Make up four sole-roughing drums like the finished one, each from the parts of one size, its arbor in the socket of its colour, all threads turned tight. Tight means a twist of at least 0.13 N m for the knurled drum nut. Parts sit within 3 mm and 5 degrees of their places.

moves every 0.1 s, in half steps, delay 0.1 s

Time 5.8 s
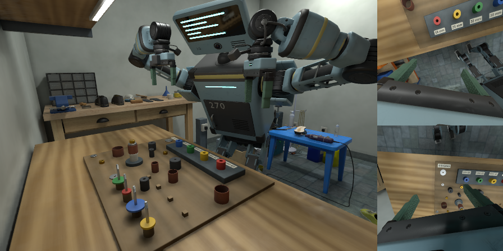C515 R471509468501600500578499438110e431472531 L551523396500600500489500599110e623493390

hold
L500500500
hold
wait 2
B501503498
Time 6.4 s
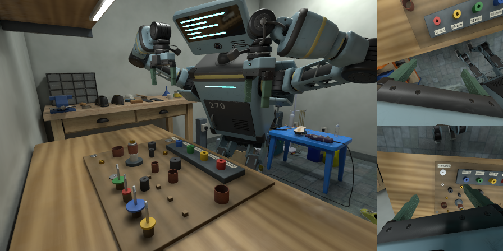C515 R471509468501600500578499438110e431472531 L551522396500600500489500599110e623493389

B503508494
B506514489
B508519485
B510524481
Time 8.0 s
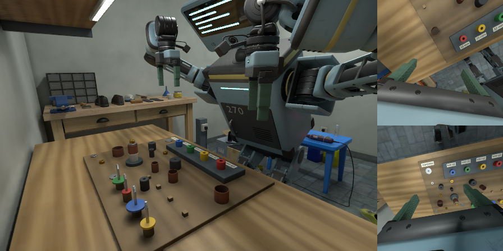C515 R480509447501600500560499420110e457472518 L538522357500600500515500599110e606493332

B507517487
B505511491
B503506495
hold
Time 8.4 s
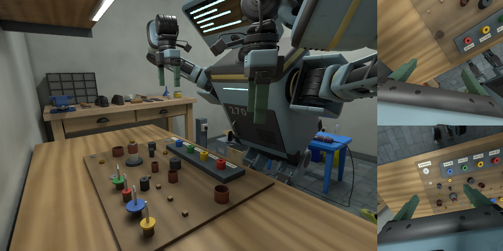C515 R480509444501600500557499418110e460472516 L536522353500600500518500598110e603493326

hold
hold
hold
hold
R495506489499528501460 L489504494500500500460e499492501
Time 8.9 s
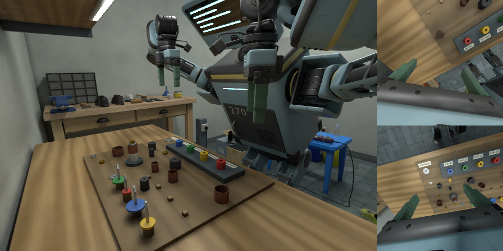C515 R480509444501600500557499418110e460472516 L536522353500600500518500598110e603493326

R488512473497556503460 L472510488500500500460e489488503
R480524447496572504460 L450520476500500500460e467494503
R472534427494578503460 L429528466500500500460e453502503
R467542413493584504460 L413534458500500500460e435506507
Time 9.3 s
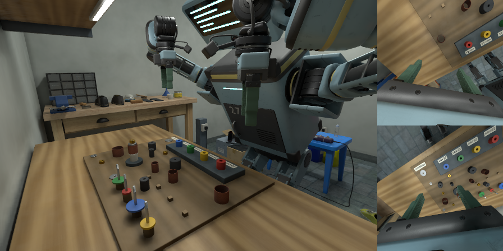C515 R477512436498600498520498402067e461470509 L528525349500600500518500598073e597492326

R464544407491592503460 L406536457500498500460e429510510
R464544404489596503500 L406538457499498501469e425510514
R463544403489598503500 L405538455
R463546403487600501500 L405538455
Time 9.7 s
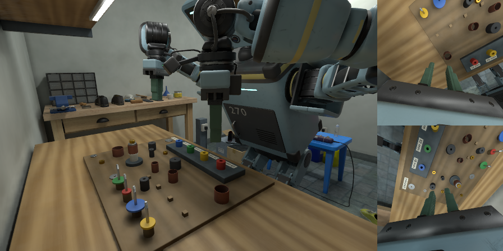C515 R470521417495600495454493412020e463469493 L508533340501600500517500599020e581494329

R463546403484602501500 L404538454
R463544403484602501500e528512416 L405536455
R463544403483602500500e533518410 L409538460
R464542402483598500500e536530410 L427546467
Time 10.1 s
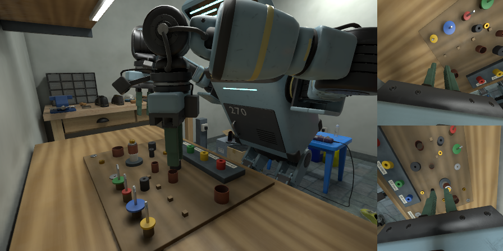C515 R463530399491599493409488459020e467472479 L491540332501600500517500599020e567497335

R466544403482596498500e538542409 L451552478
R467540407482588498500e543548412 L475542485
R470540413483580497500 L492528494500498500500
R475542430483574497500 L497514500
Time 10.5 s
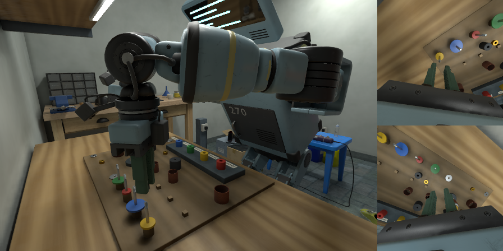C515 R455540378486599490405490529020e475480460 L480550327500600500517500599020e555502342

R483550447483572497500
R488546470486560497500
R495534486490542498500e505528487
R497518497494524500500e494514500
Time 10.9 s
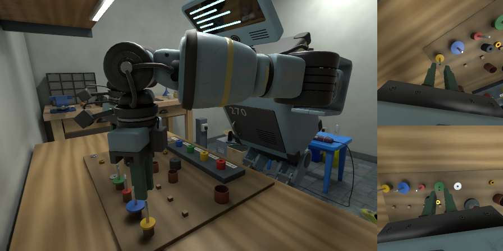C515 R450550367483598488434498575020e482493447 L479552327501600500516500599020e554502342

hold
R500502500
hold
hold
hold
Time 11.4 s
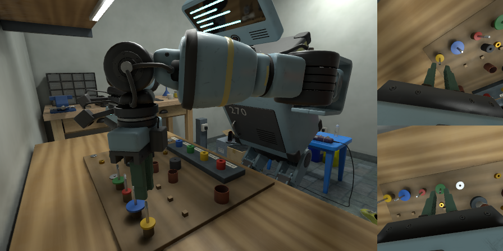C515 R450552367483598488440499580020e482494447 L479552327500600500516500599020e554502342

R501504501 L501512499
R504510502 L501524499
R503516500 L501540499
R503522500 L500546500
R501534501 L500540500
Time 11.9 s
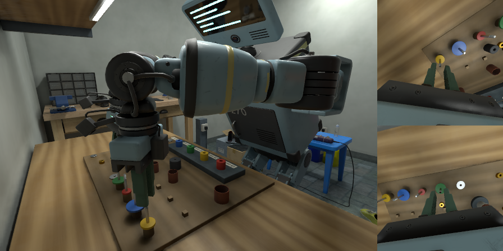C515 R451554367483598488439499580020e481495448 L480558326501600500516500599020e555506341

R501540501 L500526500
R500534500 L499512499
R500524500
L500500500
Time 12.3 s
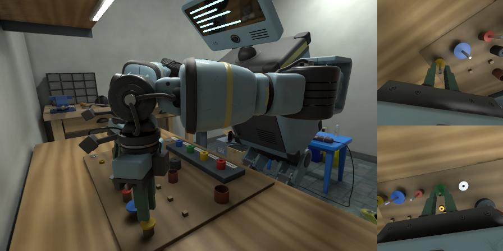C515 R451562367483598488440499580020e480498447 L479563326500600500516500599020e555508341

R500502500
L500500500500500500480
hold
L500500500
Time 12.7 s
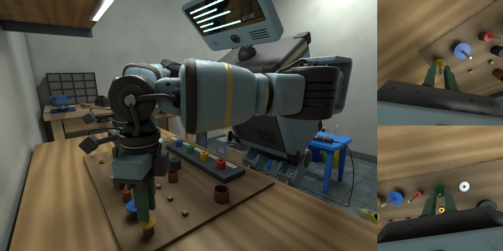C515 R451562367482598488440499580020e480498447 L479563326500600500516500599014e555508341

hold
R500500500500500500480
hold
hold
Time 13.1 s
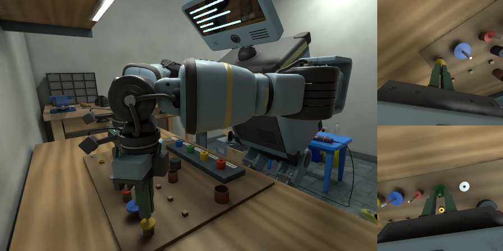C515 R451562367482598488440499580012e480498447 L479563326500600500516500599005e555508341

hold
hold
hold
R500488500
R500472500
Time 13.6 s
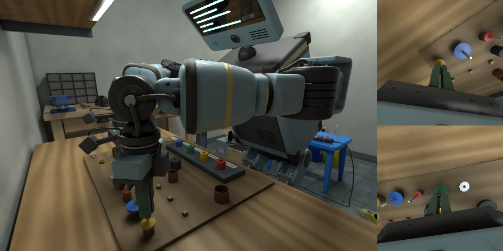C515 R451562367483598488439499580005e480498447 L479563326500600500516500599005e555508341

R503448503
R508434509
R522442526
R540462545
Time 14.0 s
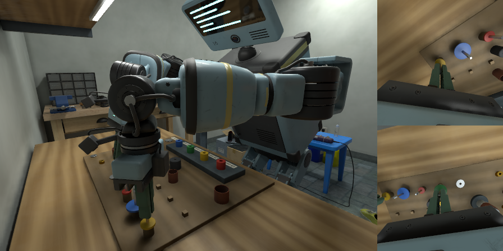C515 R454550369482598488439499580005e479489451 L479563326500600500516500599005e555508341

R555478561
R566488570
R572492575e481438565
R574492578e489440561 Le501492499
